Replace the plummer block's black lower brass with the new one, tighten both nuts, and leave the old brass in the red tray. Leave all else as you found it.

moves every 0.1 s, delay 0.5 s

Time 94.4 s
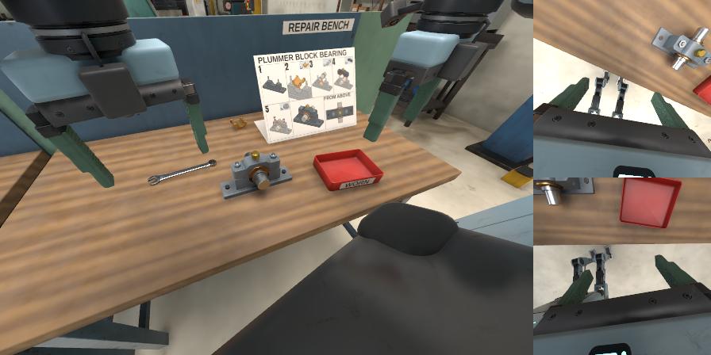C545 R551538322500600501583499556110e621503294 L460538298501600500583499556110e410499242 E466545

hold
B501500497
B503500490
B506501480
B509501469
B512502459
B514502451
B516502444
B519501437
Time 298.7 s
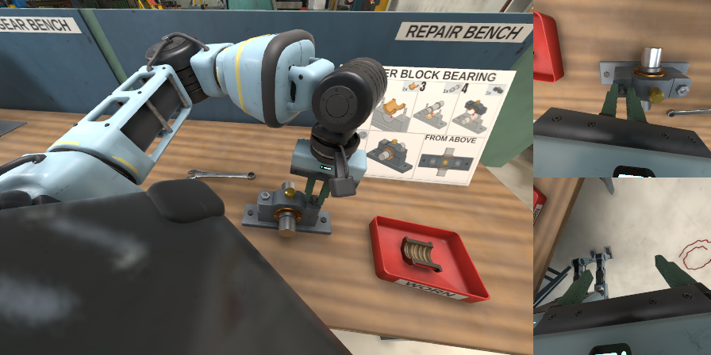C547 R596537194501600500569499428110e581502121 L523575309500600501407500537016e457526348 E546547

hold
L500501499500508500500
L500501499500512500500
L500501499500509500500
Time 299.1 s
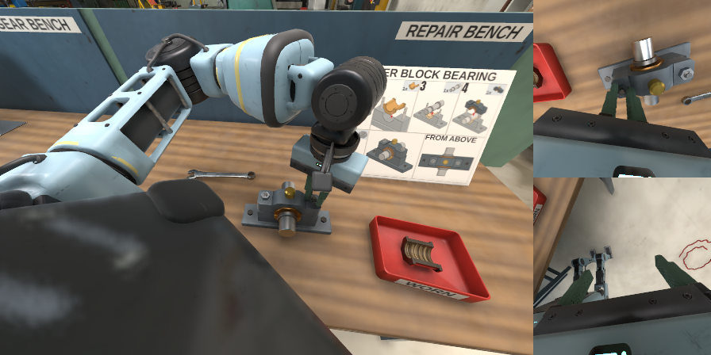C547 R596537194501600500569499428110e580502121 L522575309500600500420500560016e457526348 E546547

hold
hold
L501501499500502500510
hold
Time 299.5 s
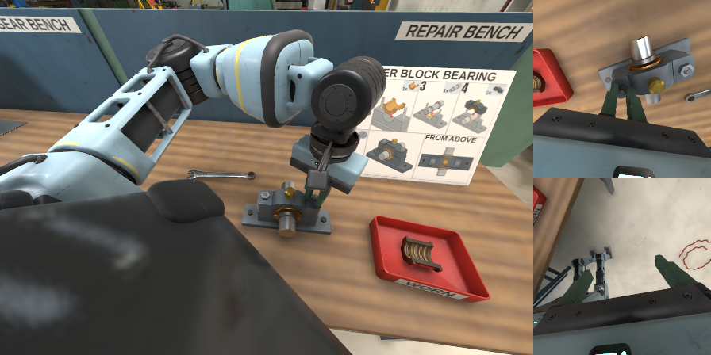C547 R596537194501600500569499428110e580502121 L522575309500600500424500565016e457526348 E546547

hold
L500500500
L500498500
L500488500
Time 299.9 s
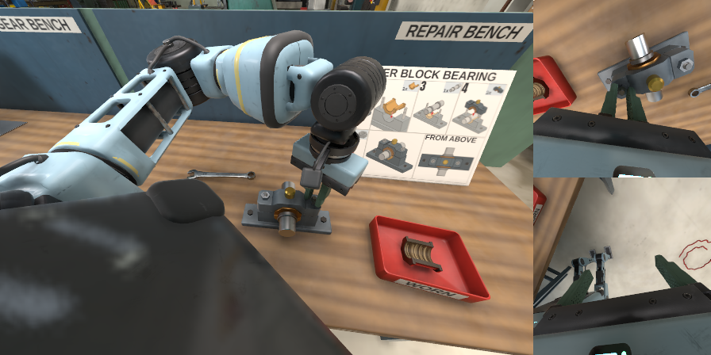C547 R596537194501600500569499428110e580502121 L522575309500600500428500569017e457527348 E546547

L499477500500500500540
L496468500500500501540e495482498
L490464499500500501540
L480465499500500500540
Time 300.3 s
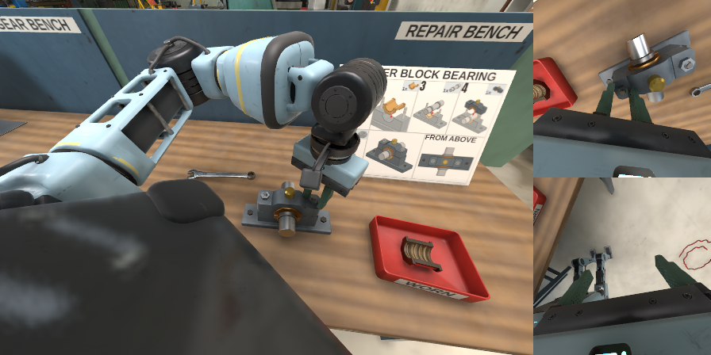C547 R596537194501600500569499428110e580502121 L522575308500600500429500570027e457527348 E546547

L471470499500500500540
L469475498500500500539
L471480498
L477485499
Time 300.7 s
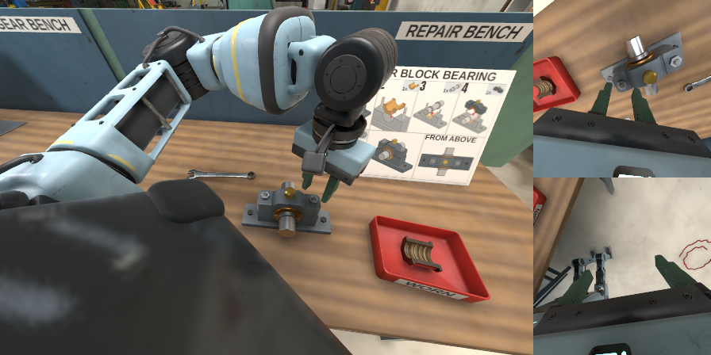C547 R596537194501600500569499428110e580502121 L522566308500600500429500571042e457522347 E546547

L484490499e486494498
L491495499
hold
L500500500
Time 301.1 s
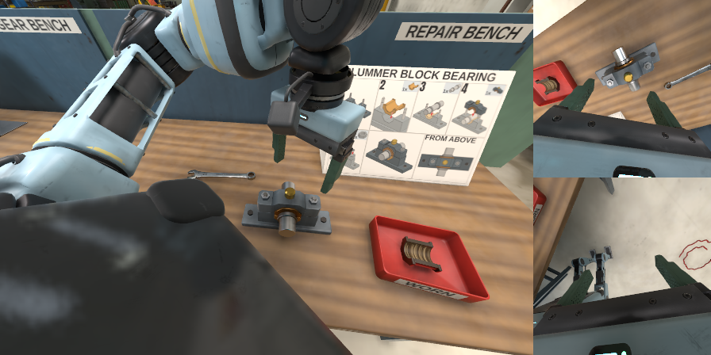C547 R596537194501600500569499428110e581502121 L511553308500600500429500571100e448517347 E546547

hold
hold
hold
hold
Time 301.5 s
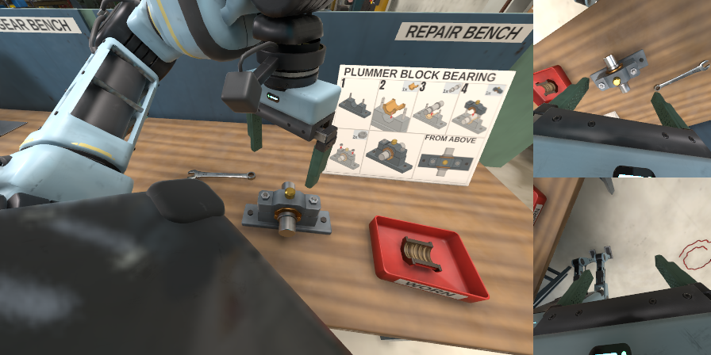C547 R596537194501600500569500428110e581502121 L503548307500600500429500571110e441515347 E546547

hold
hold
hold
hold
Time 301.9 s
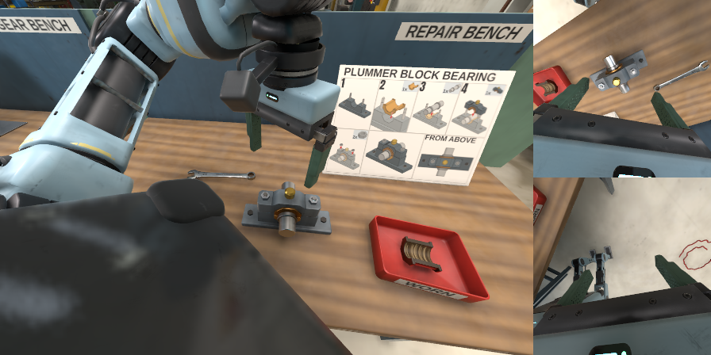C547 R596537194501600500569499428110e581502121 L503548307500600500429500571110e441515347 E546547

hold
hold
hold
hold
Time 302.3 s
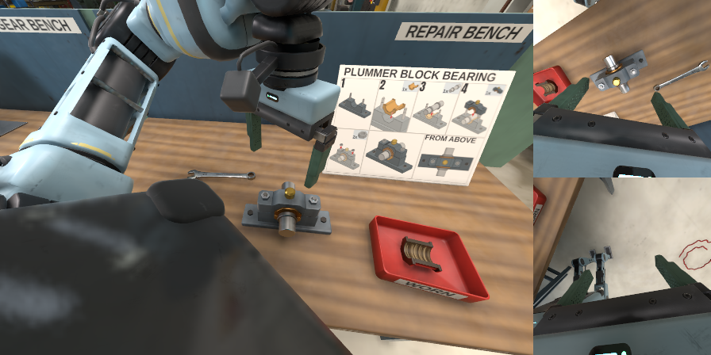C547 R596537194501600500569499428110e580502121 L503548307500600500429500571110e441515347 E546547

hold
hold
hold
hold
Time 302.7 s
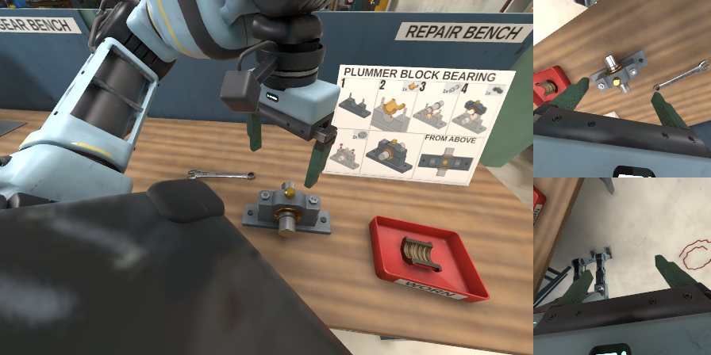C547 R596537194501600500569499428110e580502121 L503548307500600500429500571110e441515347 E546547

done
